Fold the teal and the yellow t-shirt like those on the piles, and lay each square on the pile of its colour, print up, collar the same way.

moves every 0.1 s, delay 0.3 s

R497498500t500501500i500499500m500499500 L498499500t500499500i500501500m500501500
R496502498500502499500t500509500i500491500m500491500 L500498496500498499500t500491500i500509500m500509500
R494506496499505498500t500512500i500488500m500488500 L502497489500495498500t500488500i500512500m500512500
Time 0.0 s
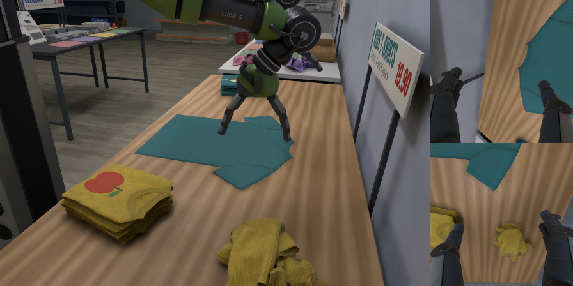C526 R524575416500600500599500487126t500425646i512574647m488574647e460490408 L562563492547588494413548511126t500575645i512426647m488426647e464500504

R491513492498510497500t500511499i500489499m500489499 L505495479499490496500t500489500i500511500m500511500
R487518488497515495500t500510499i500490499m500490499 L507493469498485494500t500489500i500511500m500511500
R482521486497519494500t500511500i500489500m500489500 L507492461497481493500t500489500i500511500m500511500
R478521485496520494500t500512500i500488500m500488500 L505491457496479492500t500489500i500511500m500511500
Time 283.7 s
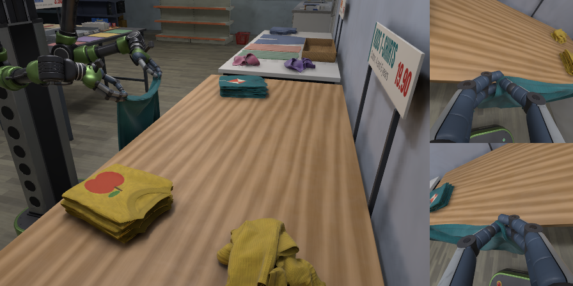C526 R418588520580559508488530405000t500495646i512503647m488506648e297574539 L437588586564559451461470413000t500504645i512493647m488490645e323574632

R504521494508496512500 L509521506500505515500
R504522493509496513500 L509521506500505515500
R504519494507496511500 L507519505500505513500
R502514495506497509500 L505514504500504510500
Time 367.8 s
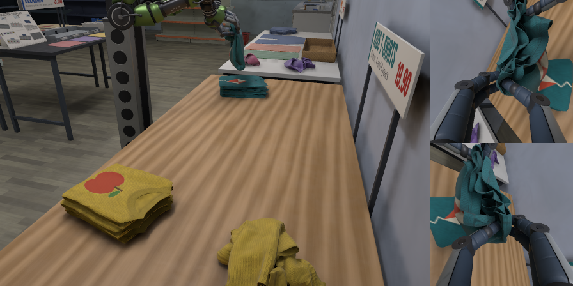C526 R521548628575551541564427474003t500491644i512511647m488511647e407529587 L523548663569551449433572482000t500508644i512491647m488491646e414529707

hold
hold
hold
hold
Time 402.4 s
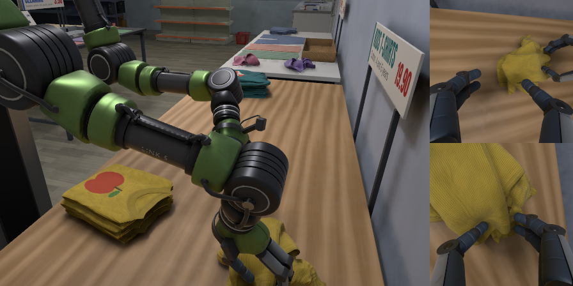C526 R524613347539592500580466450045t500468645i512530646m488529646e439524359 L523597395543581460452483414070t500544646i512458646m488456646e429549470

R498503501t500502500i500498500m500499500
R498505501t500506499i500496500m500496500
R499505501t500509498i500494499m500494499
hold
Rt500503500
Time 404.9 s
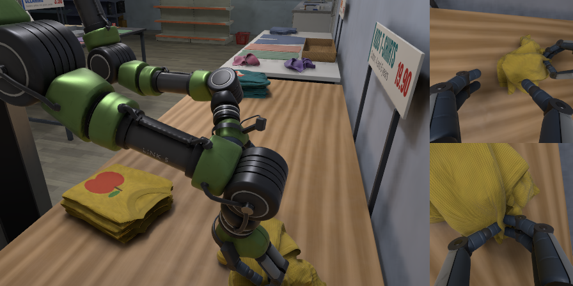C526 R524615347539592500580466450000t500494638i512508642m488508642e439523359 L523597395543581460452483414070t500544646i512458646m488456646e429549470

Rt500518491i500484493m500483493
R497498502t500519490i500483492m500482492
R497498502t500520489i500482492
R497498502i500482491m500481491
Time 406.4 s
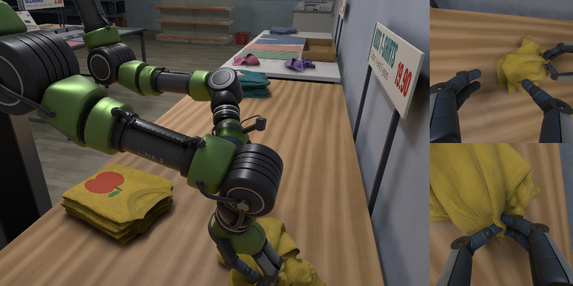C526 R522614348539592500579466450000t500494640i512507644m488508644e436527360 L523597395543581460452483414070t500544646i512458646m488456646e429549470

R492471513506507493500
R492471514506507493500
R492470514506507493500
R492471513506506493500
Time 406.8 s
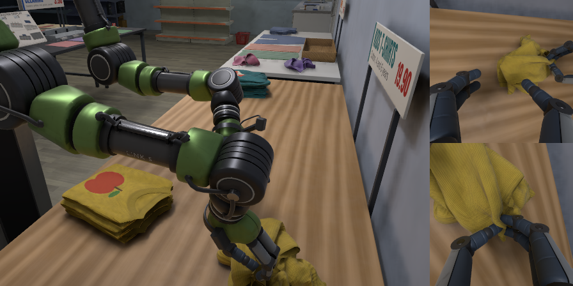C526 R521608351544590502575465443000t500494640i512507644m488508644e427535362 L523597395543581460452483414070t500544646i512458646m488456646e429549470

R493475511506506494500
R494480509505504495500
R496487506503503497500
hold
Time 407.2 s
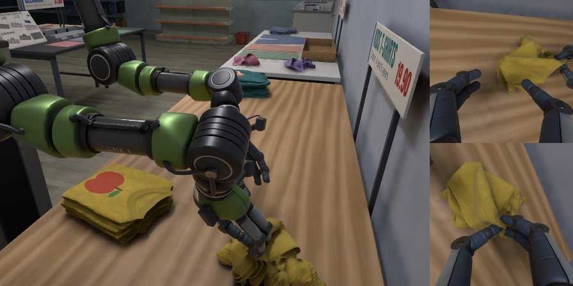C526 R519598355551586504567463436000t500494640i512507644m488508644e419541364 L523597395543581460452483414070t500544646i512458646m488456646e430549470

hold
hold
hold
hold
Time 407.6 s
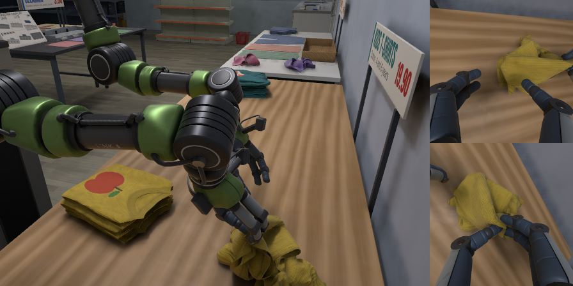C526 R518595356553585505565463433000t500494640i512507644m488508644e416542365 L523597395543581460452483414070t500544646i512458646m488456646e430549470

hold
R500500500
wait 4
R499493501502502498500 L496495505499500498500
R498486503504505497500 L492491511498501497500
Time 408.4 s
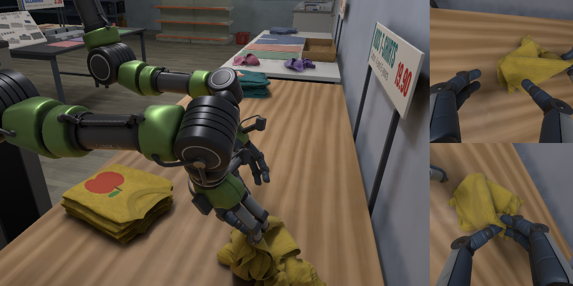C526 R518596356553585505565463433000t500494640i512507644m488508644e416542365 L523597395543581460452483414070t500544646i512458646m488456646e430549470

R497476504506508495500 L486485519496501495500
R496468506508511493500 L481480526495502494500
R496463506509513492500 L478477530494502493500
R496461507509514491500 L478476531493502493500
R496460507509514491500 L478476531493502493500
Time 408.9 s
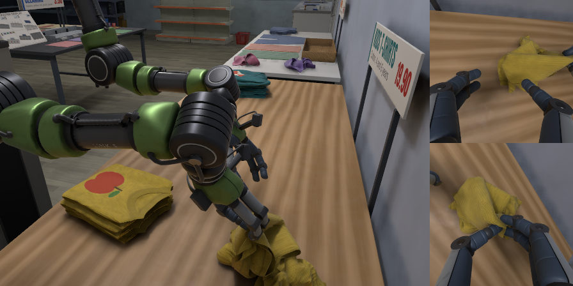C526 R518591357556582506559464428000t500494640i512507644m488508644e413544365 L521594399545579458451483415070t500544646i512458646m488456646e423551474

R496459506510514491500 L478476531493502493500
R495459506510513491500 L478476531493502493500
R495457505510512491500 L478476531493502493500
R493457505510511491500 L478477531493502493500
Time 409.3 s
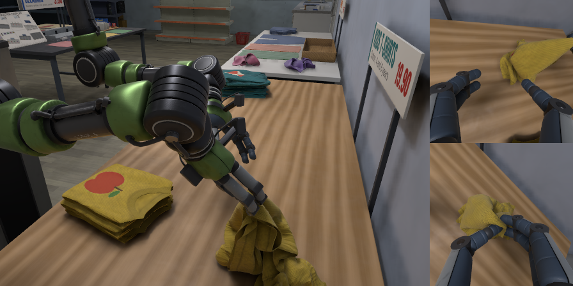C526 R517578359565576504544467416000t500494640i512507644m488508644e407547367 L514586408550571451447480417070t500544646i512458646m488456646e412553480

R493456504510510491500 L479477530493502493500
R493457504510509491500 L480478529494502493500
R493457504510507491500 L480478528494501493500
R492456504509506491500 L480479527494501494500
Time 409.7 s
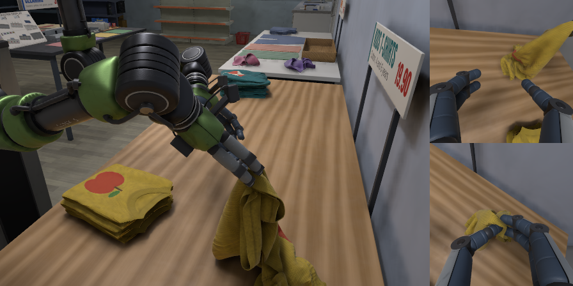C526 R516564361572569503529474408000t500494640i512507644m488508644e402549368 L507578418554563445444478420070t500544646i512458646m488456646e401554484

R491457503509505491500 L480480527494501494500
R491456502509505491500 L481480526494502494500
R491456502509505491500t500521488 L481480526494502494500
R491456502509504491500 L482480525494502494500
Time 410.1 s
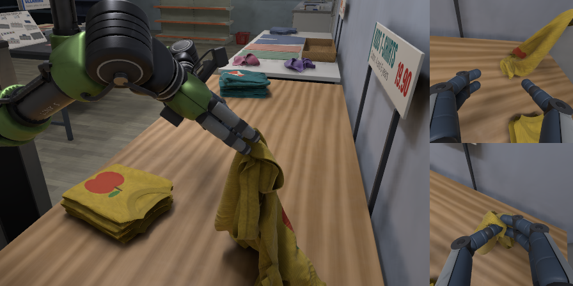C526 R514550362579561504519482404000t500494640i512507644m488508644e399550368 L500571427558555440441477422070t500544646i512458646m488456646e392553484

R491457502508504491500 L482481525495502494500
R491457502508504491500m500479489 L482481525495501494500
R491458502508504491500 L483481525495501494500
R492463502507503492500i500480490 L485484521495501495500
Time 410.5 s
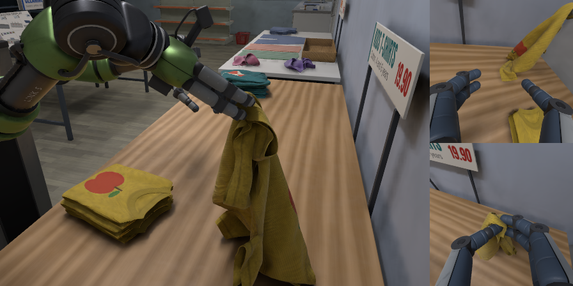C526 R511536362585553505512490401000t500495640i512507644m488508644e397550368 L494564436560547435438476425070t500544646i512458646m488456646e385553483

R493471501506502494500t500521487 L488487516496501496500
R495482501 L492492510
R497491501502501498500
hold
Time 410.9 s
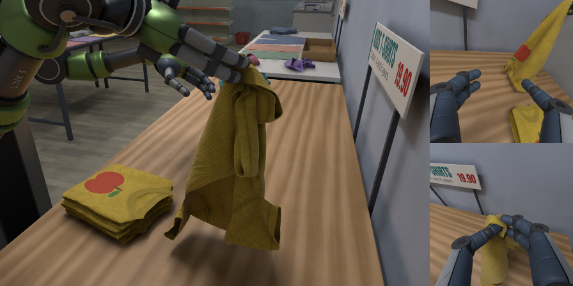C526 R509523363589545506507498400000t500495640i512507644m488508644e397550367 L489558443562539432435476428070t500544646i512458646m488456646e381552480

hold
hold
R499499500
R499496500 L499496500
